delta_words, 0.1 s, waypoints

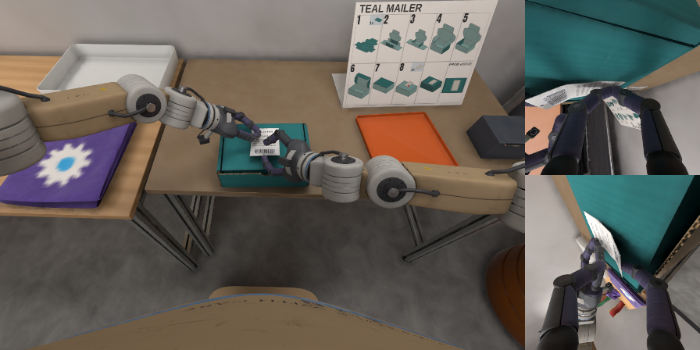R 11 480 379, -54 52 67, -14 73 -67, 22, tips 0 -19 146, 0 19 147. L -18 497 463, 66 66 36, -40 -10 91, 0, tips 0 5 145, 0 -5 146. Base. Head 1 57. Camera 591, 0 84 54, 100 0 0

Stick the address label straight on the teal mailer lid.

R right 2 down 2 near 2 tipaway 2 cw 1 tipleft 7 close 1t500500500i500500500 L left 1 down 8 near 2 tipleft 1 open 1t500475485i500537473 B500500500 E499500
